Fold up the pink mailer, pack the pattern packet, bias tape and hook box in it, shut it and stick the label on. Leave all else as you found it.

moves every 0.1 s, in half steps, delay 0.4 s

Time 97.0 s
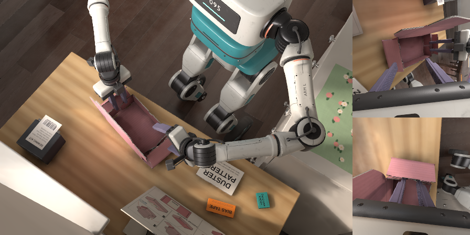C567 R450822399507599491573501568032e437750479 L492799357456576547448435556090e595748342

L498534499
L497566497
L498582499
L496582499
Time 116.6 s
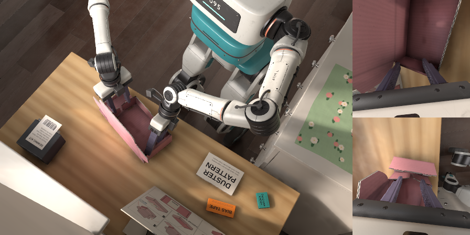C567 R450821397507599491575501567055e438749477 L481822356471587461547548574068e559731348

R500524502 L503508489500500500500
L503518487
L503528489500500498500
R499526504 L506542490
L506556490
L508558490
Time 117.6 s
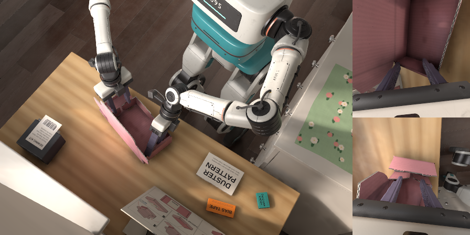C567 R451821397507599490575501566055e438749477 L481824356468586459546552572068e560733348

L502500500
L494490508
L487486514
L488490511
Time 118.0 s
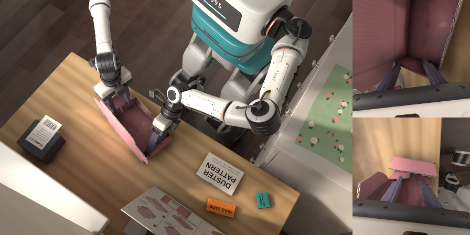C567 R451821397507599490575501566055e438749477 L481824355466584457545554571069e559734348

hold
hold
hold
hold
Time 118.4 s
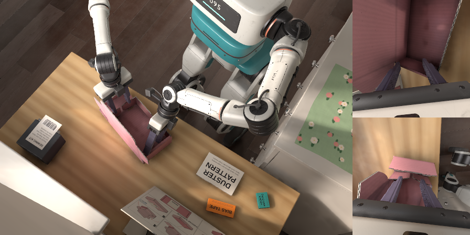C567 R451821397507599491575501566055e438749477 L480822357471587461548549573068e558731349

L498504499
L497506497
hold
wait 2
L504508493
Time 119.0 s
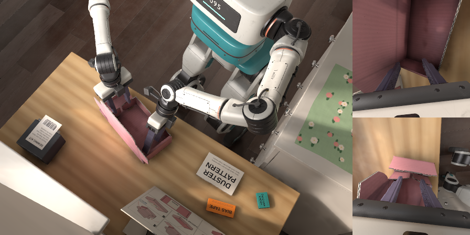C567 R451821397507599491575501566055e438749477 L479821358471588461548548574068e557731349

L509518487
L507530488
R501518504500498500480 L502536493
R510484499496488499500 L502538493
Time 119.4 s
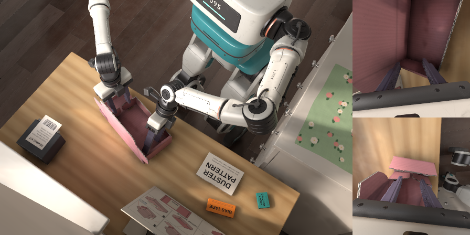C567 R451821397507599491575501566055e438749477 L479822357471588461548548573068e557731349

R522446497488476501475
R521434493480462503500
R516448496479452505500
R512466499479446505500
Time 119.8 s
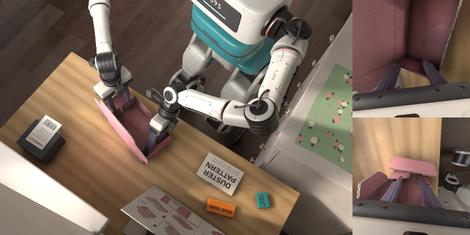C567 R451821397507599490574501567055e438749477 L480824356469586459547551572068e558733348

R510472499479442507500
R509476502477442508500
R509478502477442508506
R502484500475444506500
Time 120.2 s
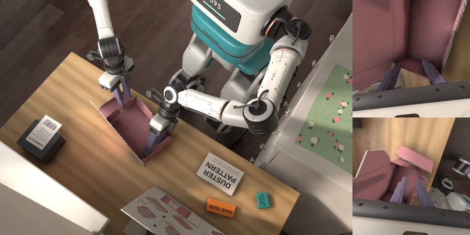C567 R456808397509597478550515586030e435745484 L480824356468585458546552572068e558733349

R497488497472444505516
R493492496472444503500
R490494494469446502512
R486496495468446502500
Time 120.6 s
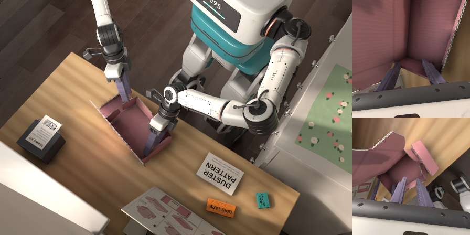C567 R458802398515593466507533594030e432746493 L480824356468585458546552572068e558733349

R484496500469448502516
R476498512476460502500
R465498525484474502518
R456500538494486500500
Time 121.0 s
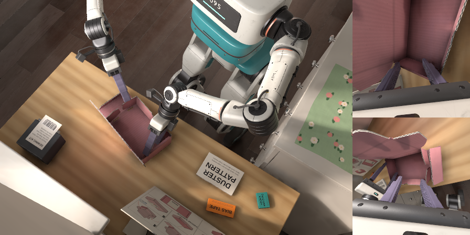C567 R457800398530584455469553579056e432750501 L480824356468585458546552572068e558733349

R456502544e500490541
R470504528
hold
hold
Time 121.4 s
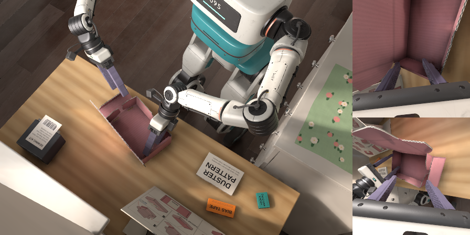C567 R451798402542576451450564558091e432754508 L480824356468585458546552571068e558733349

hold
R498504499
hold
R498522499500502500500
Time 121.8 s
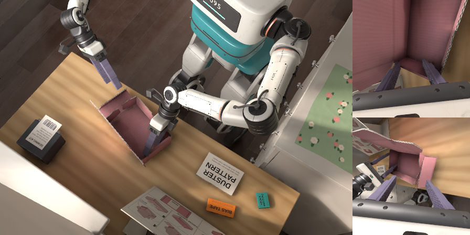C567 R446798407543576451450565558091e432753513 L480824356468585458546552572068e558733349

R496556499
R494582501500502500500
R496594501
R501590496500502500500
R505582488
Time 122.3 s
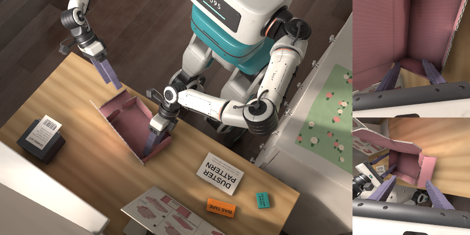C567 R446800408542576451450564558091e432754514 L480824356468585458546552572068e558733349

R513556478
R523522467
R524494465
R516476475
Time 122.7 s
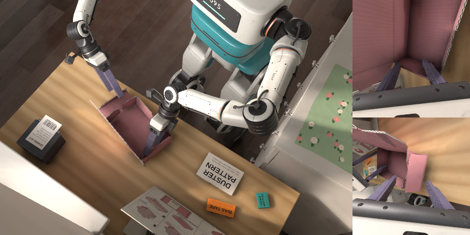C567 R446818408542576450451565558091e434761514 L480824356468585458546552571068e558733349

R510470483500502498500
R510470483494502493500
R513474480489500490500
R515480478489498488500
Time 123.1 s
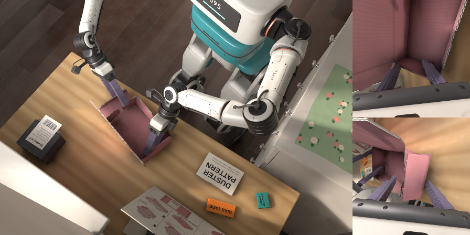C567 R450824403541576450451565558091e435764509 L480824356468585458546552571068e558733349

R516484473489500488486
R515488471487500491500
R513498478490500492472
R504508491
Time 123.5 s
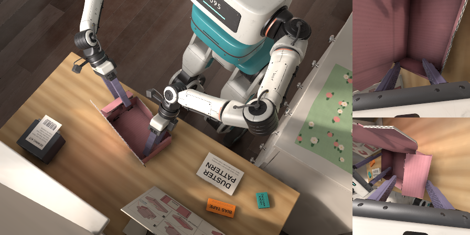C567 R453817399544573447454569556091e435764509 L480824356468585458546552571068e558733349

R496514499500500502476
R494518501505500511500
R496518499509500520495
R498520499515502525500e488468486
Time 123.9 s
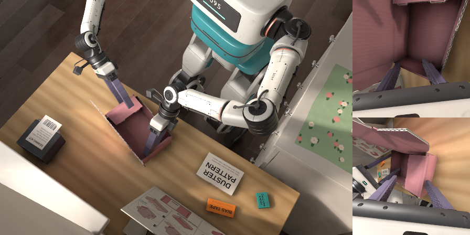C567 R457815395549565441458576550078e436767508 L480824356469585458546552572069e558733349

R499518496516502529496
R499520496518502530500
R500520498518504530497
R500522498518506530500
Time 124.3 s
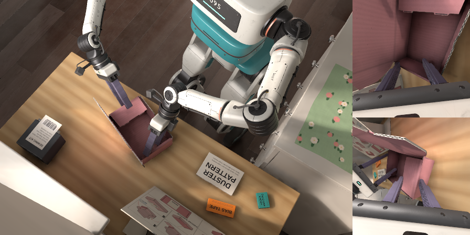C567 R456817395543570443453571552049e436765508 L480824355469585458546552572069e558733348

R499524496519506532496
R497528497519506532500
R498530499516508531494
R498532500516508531495
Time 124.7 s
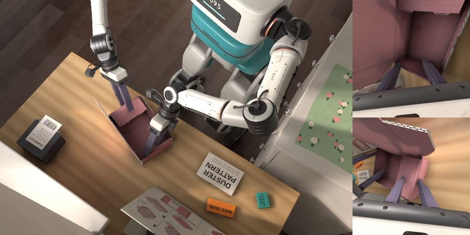C567 R457821395523585452440551561043e434759502 L480824355469585458546552572069e558733349

R500534500518508530500
R498538500518510529500
R496530501514508521500
R496516501
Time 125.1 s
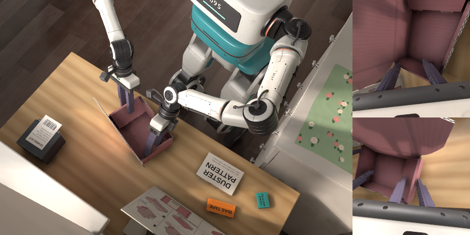C567 R456825395498593463434526570033e434755491 L480824355469585458546552572069e558733349

R493506504500500502476
R486502512496500499500
R487502514
R491502506
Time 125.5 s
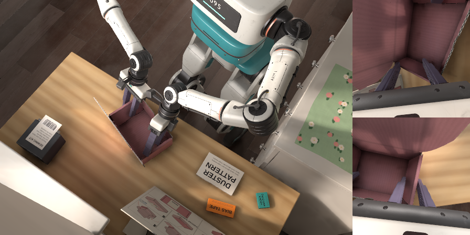C567 R456830395475593474435504576034e438756478 L480824355469585458546553572069e558733349

hold
R495504503502498501491
R498506500502496501493
R498506500502496501493
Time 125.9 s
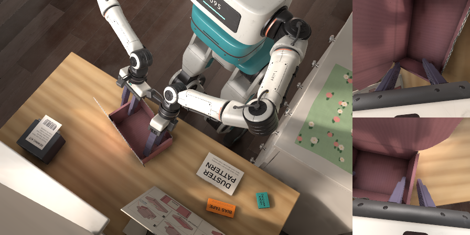C567 R455830397474592472435505576033e437756482 L480824355469585458546553572069e558733349

R498506500502496501493
R498506500502496501494
R500506500502496501494
R500506500502496501494
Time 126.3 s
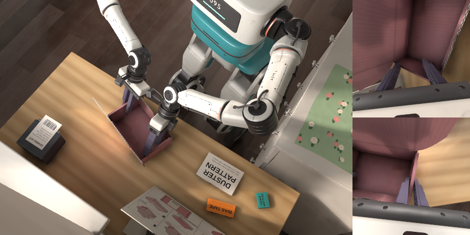C567 R454830397475592471436506576014e437756482 L480824356468585458546552571069e558733349

hold
hold
hold
R500506500498494499526
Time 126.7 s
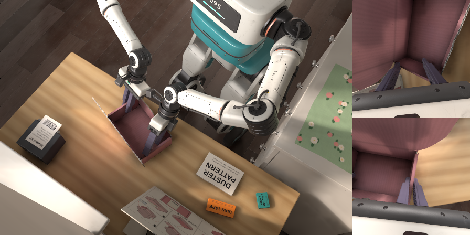C567 R454830398474593473436505577012e437755482 L480824356468585458546552571069e558733349

hold
hold
hold
hold
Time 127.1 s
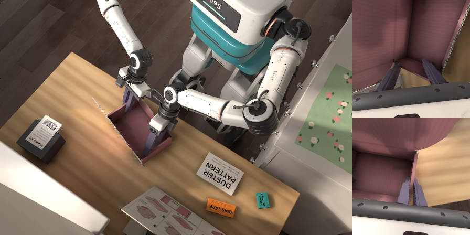C567 R454830398473593474437504578011e437755481 L480824356468585458546552571069e558733349

hold
R492496492508482506512
R479484489526456520500
R476472486533436531512
R480462487531430533500
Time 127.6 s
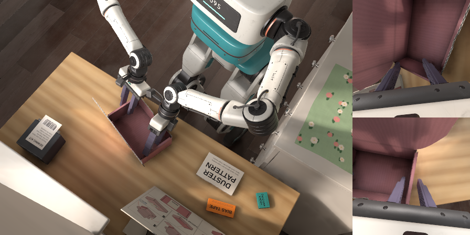C567 R454830398474593473436504577037e437756482 L480824356468585458546552571069e558733349

R486462485529430532508
R494472483529430532500
R497486480530432529500
R503500479531434523500
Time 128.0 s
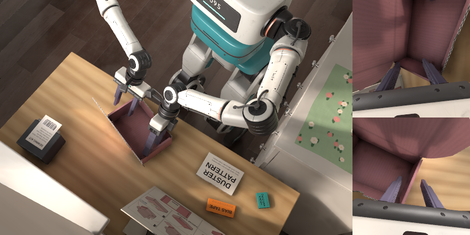C567 R451827397468592478417484554061e438749476 L480824356468585458546552571069e558733349

R506510482526446514500
R505514488519462510500
R502526493512478505500
R499546496
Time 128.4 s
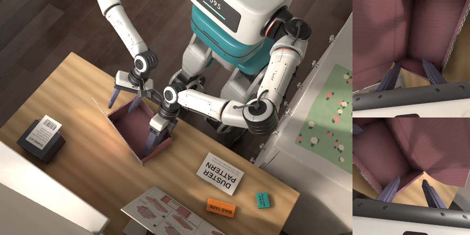C567 R449820394458588478410457499069e440740470 L480824356468585458546552571069e558733349

R499546496
R500542500
R500540500
hold
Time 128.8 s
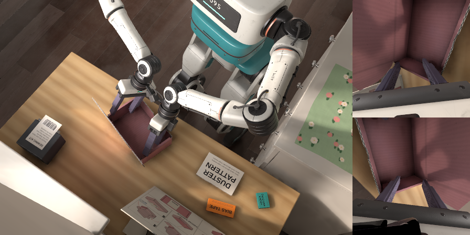C567 R450823391457588478420452465069e443739466 L480824356468585458546552571069e558733349

hold
R496516507
R491496513
R491492513
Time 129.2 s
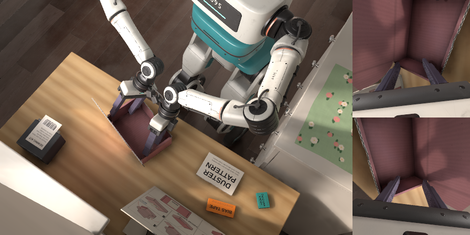C567 R450824391453585476422447467070e443740465 L480824356468585458546552571069e558733349

R494500508
R494530508
R493554506
R496552507
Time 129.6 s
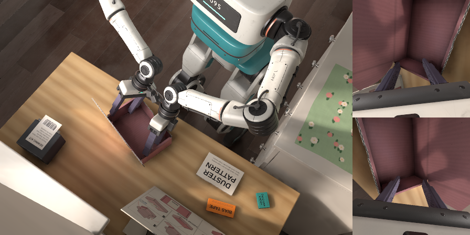C567 R450823392455586477421450465069e442739466 L480824356468585458546552571069e558733348

hold
R496550509
hold
hold
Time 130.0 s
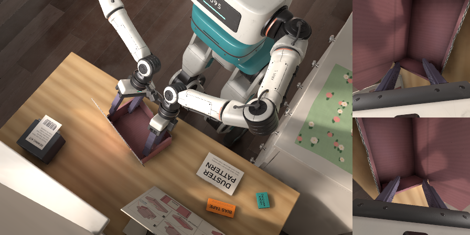C567 R449824392455586475421449466070e442739467 L479824356468585458547552571069e558733349

R496550509511500487500 L506504500512498491496
L502478501516494492500
L497468505526480497480
L496470509538466503462
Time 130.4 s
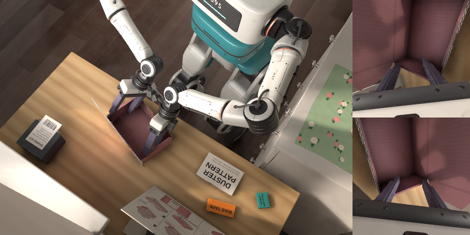C567 R449824392452584474423446467070e442740466 L479824356468585458547552571069e558733349

L501482512542460504500
L502488514542458504475
L497496513537456501500
L494502510532454498492
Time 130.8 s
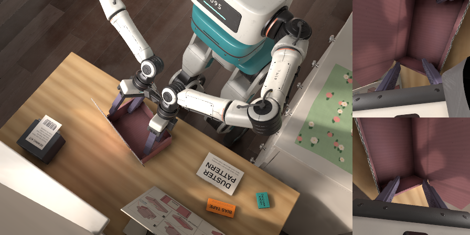C567 R449824391452584474423446467070e442740466 L480819357472590466542543580066e560730348

L494510510528450495500
L494516508525448492496
L494518508524448490500
L491522506524450490495
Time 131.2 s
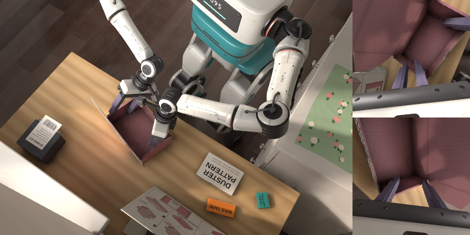C567 R449824391452584474423446467070e443740466 L481815360477596487512516598019e565732346

L491542506520454491500
L489560507516458490500e472524511
L491570506512462489500e473530515
Re496520509 L491568504508470492500e476536512
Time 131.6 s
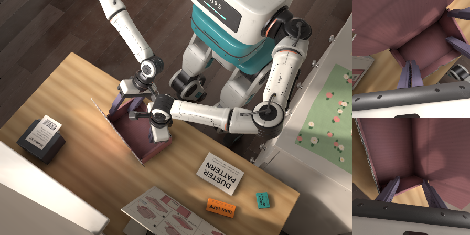C567 R449824391452584474423446467070e443740466 L481817363484599499473497596004e562735347

L492566502505482495500
L496558499
L495532497
hold
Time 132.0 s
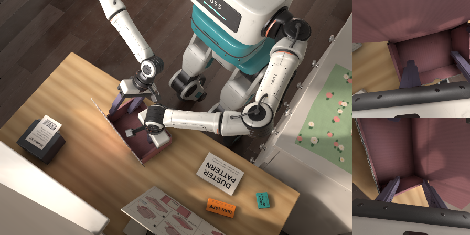C567 R449824391452584474423446467070e443739466 L479828365491599508443489581000e556741349

hold
R502516508511502485500
R504488509508510483500
R500478515488540478500
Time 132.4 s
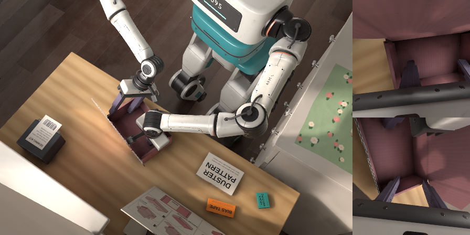C567 R449824391452584474423445467070e442740466 L479835365492599509436488576000e554745351

R492478517469570475492
R494500518465578470500
R502520514469574467480
R504536509471570466500
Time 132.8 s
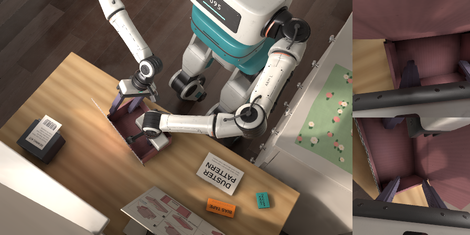C567 R450823392455586478420449468069e442739467 L479835365493599509436489576000e554745351

R508546508473570468468
R515552509475574475500
R516554513480572485472
R512536507487544491500
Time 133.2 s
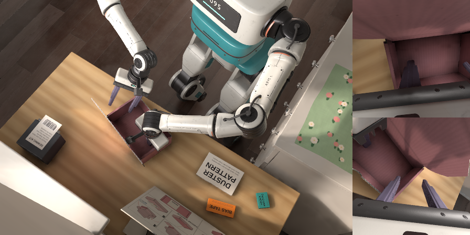C567 R449822396462590479409467527058e439743473 L479835365493599509436489576000e554745351

hold
hold
hold
hold
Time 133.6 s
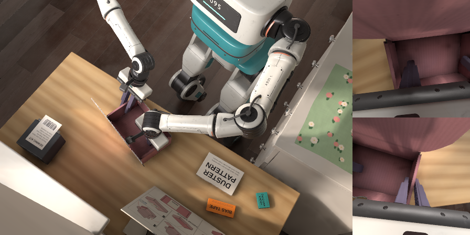C567 R453830398467592479435494576011e439753476 L478835365493599509436488576000e554745351

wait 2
R504536507
R504546507
hold
R502548508
